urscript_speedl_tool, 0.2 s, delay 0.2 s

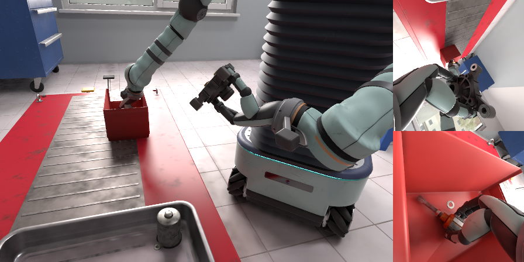R -245 425 863, 18 97 -17, -77 25 58, 30, tips 13 18 105, 18 60 105, 4 60 105. L 42 125 413, -68 -62 40, 33 -74 -58, 61, tips 13 -3 105, 17 -76 108, 4 -77 106. Camera 633, 2 46 89, 100 -3 0

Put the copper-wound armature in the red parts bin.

speedl(in_tool([0.000, 0.000, 0.000, 0.00, 0.00, 0.00]), a=5) # right
rq_move(117) # right
set_thumb([0.000, -0.039, 0.000]) # right
set_index([0.000, 0.031, 0.000]) # right
set_middle([0.000, 0.031, 0.000]) # right
speedl(in_tool([0.000, 0.000, 0.000, 0.00, 0.00, 0.00]), a=5) # left
rq_move(111) # left
set_thumb([0.000, 0.000, 0.000]) # left
set_index([0.000, 0.000, 0.000]) # left
set_middle([0.000, 0.000, 0.000]) # left
